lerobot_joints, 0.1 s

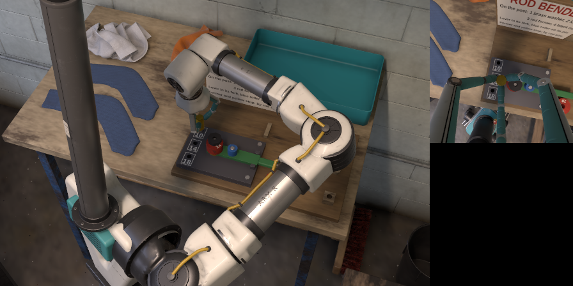R joints 115 7 -91 103 -88 77 -3, 425 190 159, 26 19 -95, 22 -97 -14, 16, tips 0 -16 198, 15 7 199, -10 5 198. Torso joints 274. Camera -170 -567 1330, 39 46 -80, 75 -66 -1
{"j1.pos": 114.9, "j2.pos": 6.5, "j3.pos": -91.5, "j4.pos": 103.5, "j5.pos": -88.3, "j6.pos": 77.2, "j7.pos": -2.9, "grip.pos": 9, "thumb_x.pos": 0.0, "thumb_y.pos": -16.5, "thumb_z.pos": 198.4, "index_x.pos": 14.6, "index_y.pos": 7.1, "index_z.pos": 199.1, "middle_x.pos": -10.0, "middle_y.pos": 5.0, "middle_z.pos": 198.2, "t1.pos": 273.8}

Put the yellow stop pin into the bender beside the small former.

{"j1.pos": 111.2, "j2.pos": 4.5, "j3.pos": -93.6, "j4.pos": 103.2, "j5.pos": -91.6, "j6.pos": 74.0, "j7.pos": -4.8, "grip.pos": 1, "thumb_x.pos": 0.0, "thumb_y.pos": -2.2, "thumb_z.pos": 193.8, "index_x.pos": -5.0, "index_y.pos": -8.1, "index_z.pos": 190.1, "middle_x.pos": 6.1, "middle_y.pos": -3.0, "middle_z.pos": 191.5, "t1.pos": 273.8}
